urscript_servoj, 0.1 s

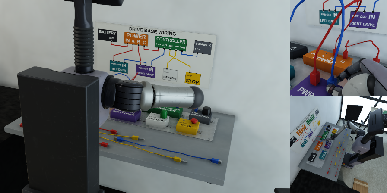R joints 79 48 73 105 11 17 -53, 528 12 57, 5 73 -69, 99 4 11, 0, tips 18 33 102, 13 53 105, 5 38 53, -8 36 47. Torso joints 772. Base. Camera -861 -512 735, 88 28 -38, 32 -95 5
servoj([1.3762, 0.8337, 1.2699, 1.8316, 0.1987, 0.3030, -0.9304])
rq_move(254)
set_thumb([0.018, 0.033, 0.102])
set_index([0.013, 0.053, 0.105])
set_middle([0.005, 0.038, 0.053])
set_ring([-0.008, 0.036, 0.047])
set_torso([0.772])
set_base([0.000, 0.000, 0.0000])

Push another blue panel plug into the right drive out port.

servoj([1.3784, 0.8258, 1.2598, 1.8256, 0.2072, 0.3048, -0.9312])
rq_move(255)
set_thumb([0.017, 0.058, 0.088])
set_index([0.019, 0.020, 0.087])
set_ring([-0.008, 0.035, 0.047])
set_base([0.000, 0.000, 0.0002])
